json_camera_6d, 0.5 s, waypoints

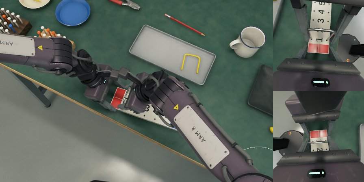R -35 19 854, -48 15 86, 33 -88 34, 59. L -66 20 891, 46 46 76, -33 88 -33, 74. Camera 1700, 1 -35 -94
{"right": {"position": [-0.035, 0.019, 0.854], "rotation": [-0.811, -0.450, -0.375, 0.334, -0.881, 0.335], "gripper": 0.059}, "left": {"position": [-0.066, 0.020, 0.891], "rotation": [0.822, 0.096, -0.561, -0.332, 0.882, -0.335], "gripper": 0.074}}

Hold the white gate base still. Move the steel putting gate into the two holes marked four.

{"right": {"position": [-0.025, 0.020, 0.848], "rotation": [-0.811, -0.448, -0.375, 0.332, -0.882, 0.336], "gripper": 0.049}, "left": {"position": [-0.067, 0.020, 0.892], "rotation": [0.822, 0.094, -0.562, -0.331, 0.882, -0.336], "gripper": 0.065}}
